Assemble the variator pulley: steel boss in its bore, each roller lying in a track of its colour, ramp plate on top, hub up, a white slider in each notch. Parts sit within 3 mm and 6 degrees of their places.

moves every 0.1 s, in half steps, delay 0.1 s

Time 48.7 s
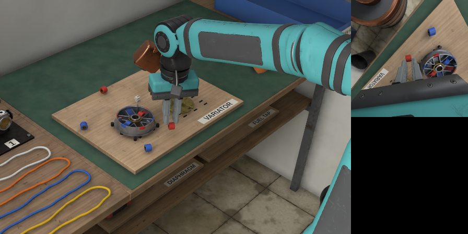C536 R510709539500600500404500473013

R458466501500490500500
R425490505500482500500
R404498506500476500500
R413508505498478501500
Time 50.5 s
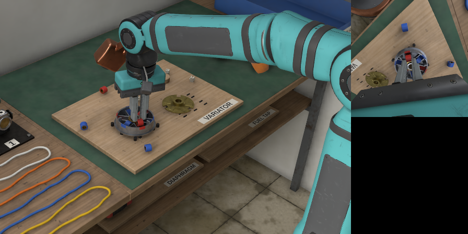C536 R490710540500600500409500458013

R502508499
R502506499
hold
hold
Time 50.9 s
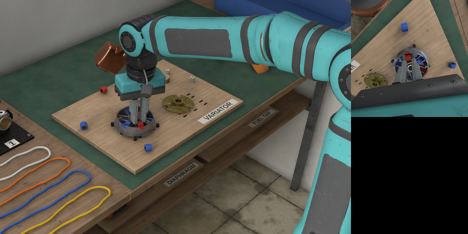C536 R490712540500600500409500458013

hold
R501498497500500500510
R501498497500500500504
R501496497
R500482500
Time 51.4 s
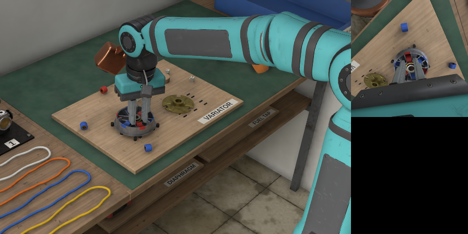C536 R490712540500600500409500458017

R502468496500500500512
R508466479
R518474453500504500500
R529486415500506500500
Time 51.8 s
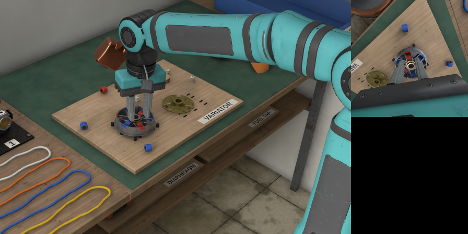C536 R490708539500600500409500458029

R539494393500510500500
R535504402500508500500
R525512432500506500500
R511524465
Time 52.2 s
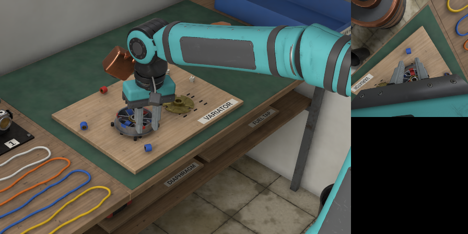C536 R496707525500600500408500462029

R505528485
R502524496
R502514499
hold
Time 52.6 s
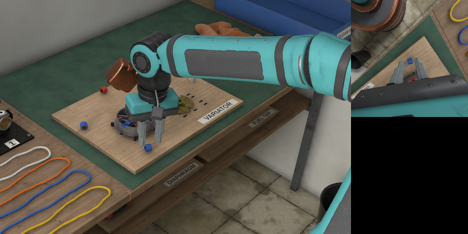C536 R498711518500600500407500463029

hold
hold
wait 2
R502508499
R500516500500502500494
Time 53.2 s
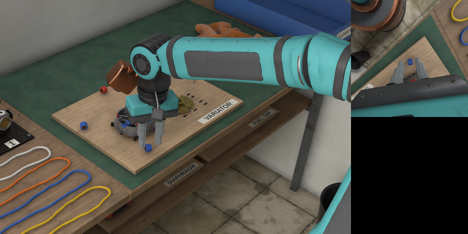C536 R498712518500600500407500463029

R500518500
R502512499
hold
R502500499
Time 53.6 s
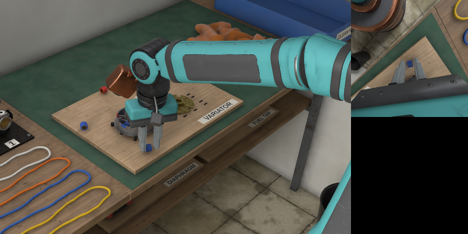C536 R498715519500600500407500464023

hold
R500498500500500500477
R502498499
hold
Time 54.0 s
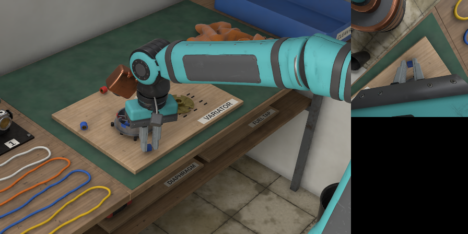C536 R498716519500600500407500464013

hold
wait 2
R502482499
R501464502
R495440518
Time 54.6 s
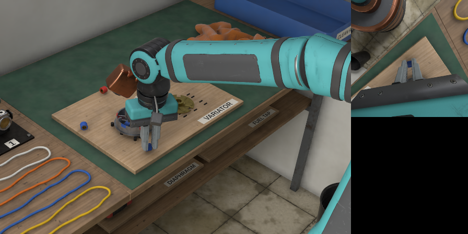C536 R498714519500600500407500464013

R485428540500498500500
R473442576500494500500
R460468606500492500500
R456490620500492500500
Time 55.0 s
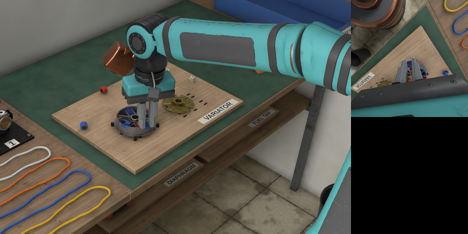C536 R494703527500600500408500462013

R457498615500492500500
R470506588
R481516557503496501500
R492526529
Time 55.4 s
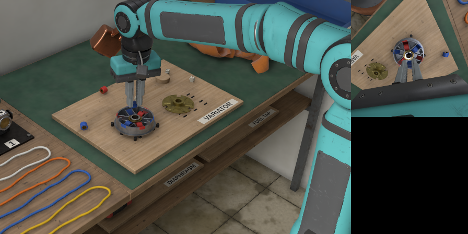C536 R487704546500600499409500458013

R496528509
R498524501
R501514497
R501506497
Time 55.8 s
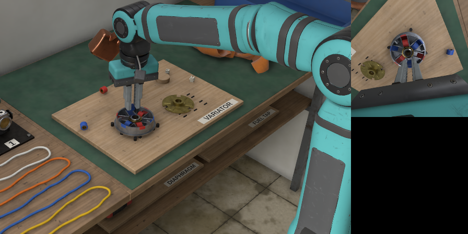C536 R486709549500600500410500457013

hold
hold
R502498499
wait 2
R502500499
R502504499
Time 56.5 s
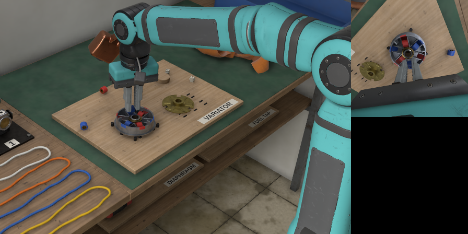C536 R486709549500600500410500457013

R502510499
R500512500
R500508500
R500504500
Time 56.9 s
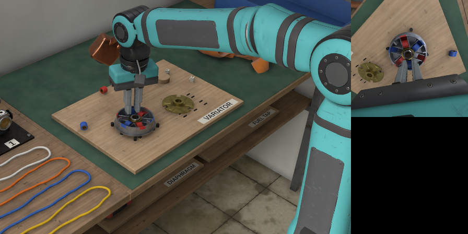C536 R486712549500600500410500457013

hold
hold
hold
R501498497500500500510
R501498497500500500504
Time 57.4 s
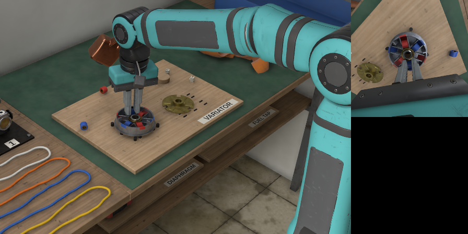C536 R486712549500600500410500457013

R501496497
R502482499
R501468502500498500512
R490466518500492500500
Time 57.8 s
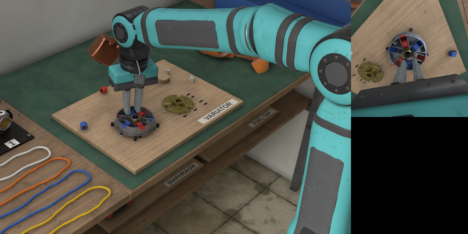C536 R486711549500600500410500457017

R477474538500484500500
R454488574500470500500
R436496604500456500500
R428506619500450500500
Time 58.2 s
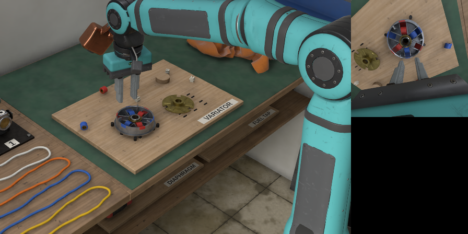C536 R480706558500600500416500446029

R431514612500452500500
R447522585500464500500
R466526555501476502500
R484522527501488502500
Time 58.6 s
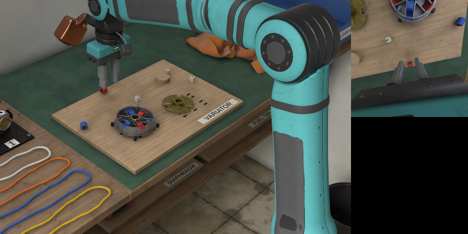C536 R468710576501600500434500425029

R495512510
hold
hold
R501498497
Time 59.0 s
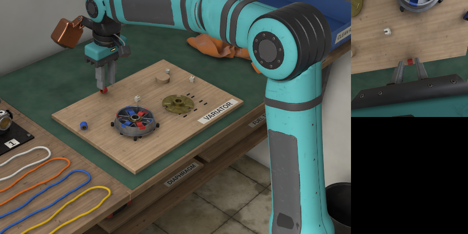C536 R467712579500600500436500423029

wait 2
R501506497500498500500
R501514497500496500494
R501516497
R501512497
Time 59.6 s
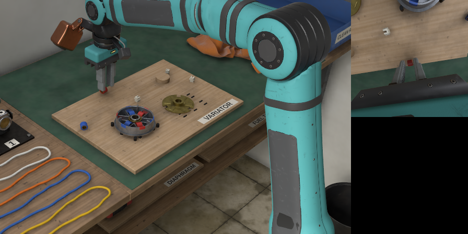C536 R467714578500600500437500422022

hold
hold
R502498499
R502498499500500500477
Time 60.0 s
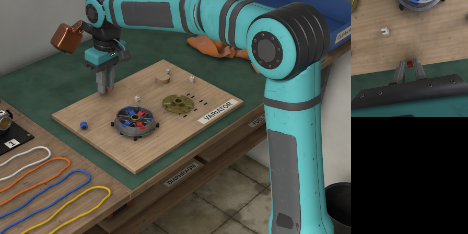C536 R467716578500600500438500422023

hold
hold
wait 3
R502482499
R502464496500498500500
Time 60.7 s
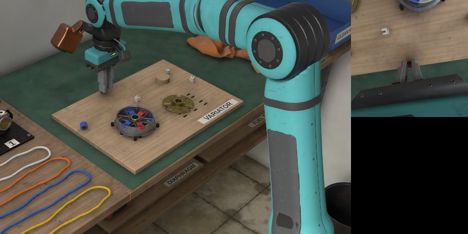C536 R467716578500600500438500422013

R506438484500492500500
R515426467500484500500
R526440441500472500500
R537466417500460500500
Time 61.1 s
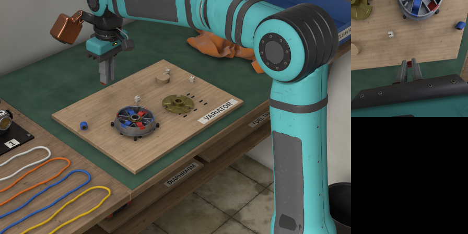C536 R468705575500600500443500418013

R548488396500450500500
R553496386500444500500
R551498390500448500500
R543500404500454500500
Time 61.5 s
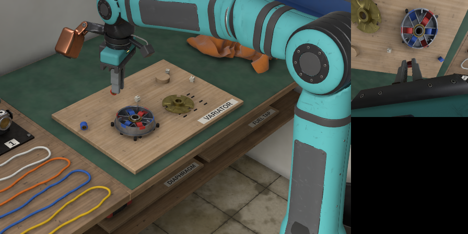C536 R477703557500600501471501404013

R532506430498466501500
R522516456498478501500
R512524478
R505530490
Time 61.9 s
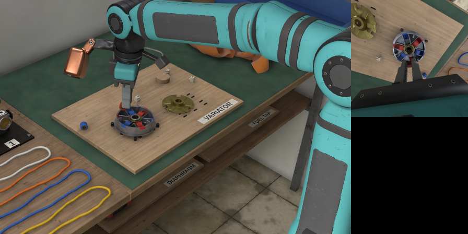C536 R483705545499600500491500400013

R501524497
R502514499
R502504499
hold
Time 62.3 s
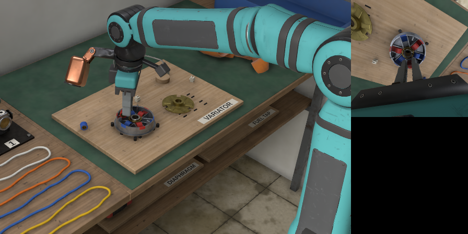C536 R483709545499600500491500400013

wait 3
R502502499
R502506499
R499510498
R499510498
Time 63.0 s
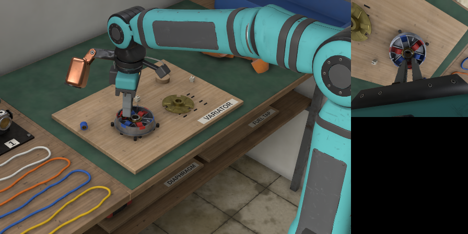C536 R483710545499600500491500400013

R502508499
R502504499
hold
hold
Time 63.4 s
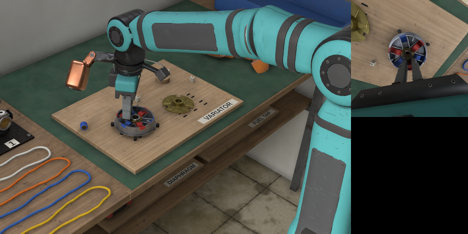C536 R483712545499600500491500400013

R502500499500498500510
R502498499500498500504
R502496499
R502482499
R499470498500500500512
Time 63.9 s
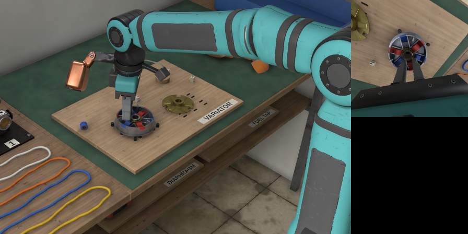C536 R483712545499600500492500400017

R484466494500496500500
R463474490500488500500
R428486484500478500500
R401494478500468500500
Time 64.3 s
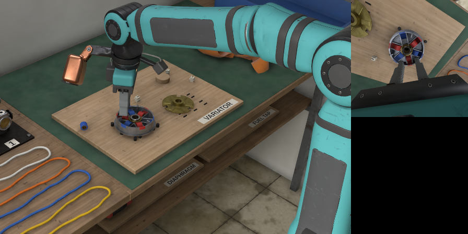C536 R480707544500600500495500400029

R389504474500464500500
R394514475500466500500
R419522480500474500500
R446526487500482500500
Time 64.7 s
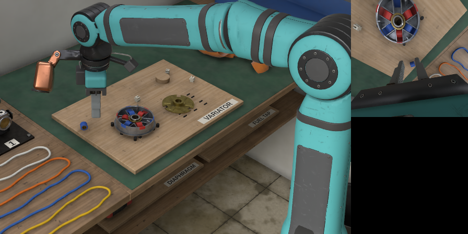C536 R462708540500600500515500401029

R474522493
R491514496499496503500
hold
hold
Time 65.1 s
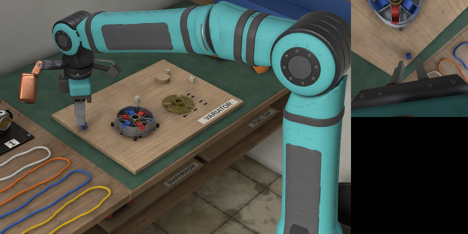C536 R455712538501600500523500403029

hold
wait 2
R502506499500498500500
R502514499500496500494
R502516499
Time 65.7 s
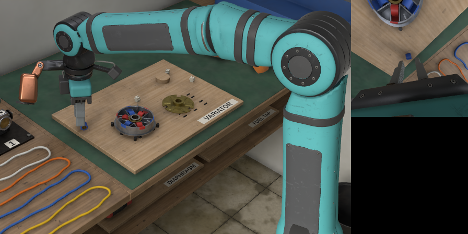C536 R454713538500600500524500403029

R502512499
hold
hold
R502498499
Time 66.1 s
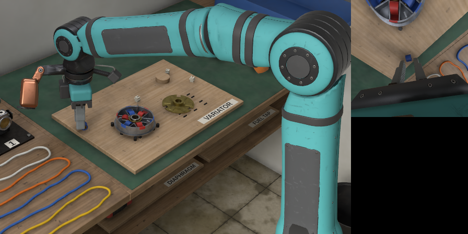C536 R454716538500600500525500403023

R502498499500500500477
hold
hold
hold
